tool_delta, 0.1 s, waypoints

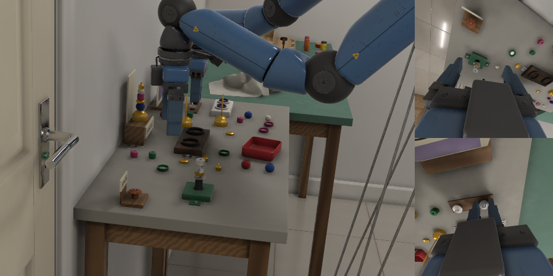R 4 555 2011, 0 100 0, 11 0 99, 21. L -44 427 1346, 0 100 0, -15 0 99, 94. Base. Camera 581, 2 32 95, 100 -7 0

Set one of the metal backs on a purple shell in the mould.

R497500480500500500494 L500500500 B500500500
